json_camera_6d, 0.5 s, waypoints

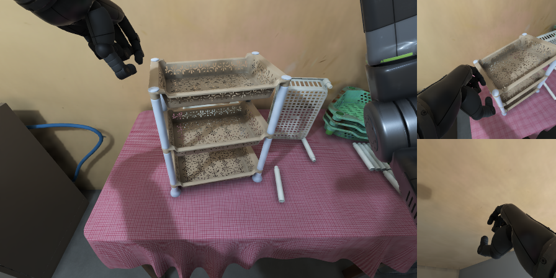R 323 -427 276, 93 -36 10, -35 -74 58, 17, tips 17 24 106, 17 70 107, 6 43 74, -10 40 66, -21 39 60. L -121 -117 313, 35 68 64, 2 68 -73, 17, tips 17 -24 107, 17 -70 108, 6 -44 74, -10 -40 66, -21 -39 59. Base. Head 0 31. Camera 513, 0 -75 -66
{"right": {"position": [0.323, -0.427, 0.276], "rotation": [0.130, 0.574, 0.808, -0.346, -0.738, 0.580], "gripper": 0.017, "thumb": [0.017, 0.024, 0.106], "index": [0.017, 0.070, 0.107], "middle": [0.006, 0.043, 0.074], "ring": [-0.010, 0.040, 0.066], "little": [-0.021, 0.039, 0.060]}, "left": {"position": [-0.121, -0.117, 0.313], "rotation": [0.936, -0.274, -0.222, 0.025, 0.679, -0.733], "gripper": 0.017, "thumb": [0.017, -0.024, 0.107], "index": [0.017, -0.070, 0.108], "middle": [0.006, -0.044, 0.074], "ring": [-0.010, -0.040, 0.066], "little": [-0.021, -0.039, 0.059]}, "base": [0.000, 0.000, 0.000], "head": [0.001, 0.549]}

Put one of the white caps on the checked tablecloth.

{"right": {"position": [0.299, -0.344, 0.378], "rotation": [-0.582, 0.575, 0.575, -0.272, -0.804, 0.529], "gripper": 0.017, "thumb": [0.017, 0.024, 0.106], "index": [0.017, 0.070, 0.107], "middle": [0.006, 0.043, 0.075], "ring": [-0.010, 0.040, 0.066], "little": [-0.022, 0.039, 0.060]}, "left": {"position": [-0.107, -0.104, 0.334], "rotation": [0.980, -0.133, 0.148, 0.198, 0.653, -0.731], "gripper": 0.017, "thumb": [0.017, -0.024, 0.107], "index": [0.017, -0.070, 0.108], "middle": [0.006, -0.044, 0.075], "ring": [-0.010, -0.040, 0.066], "little": [-0.021, -0.039, 0.059]}, "base": [0.000, 0.000, 0.000], "head": [0.001, 0.550]}
